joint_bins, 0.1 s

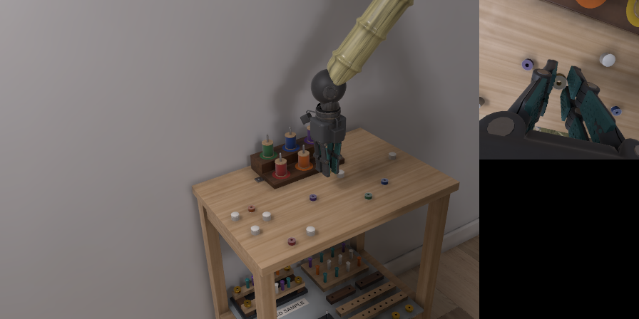R joints 133 -1 27 105 -32 -36 60, 691 19 81, 0 1 -100, -23 -97 -1, 17. Torso joints 622. Base. Camera -37 897 776, 68 -54 -50, -66 -75 -8

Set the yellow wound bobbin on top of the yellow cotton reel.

128 134 127 123 127 122 122 25 128 128 128 128
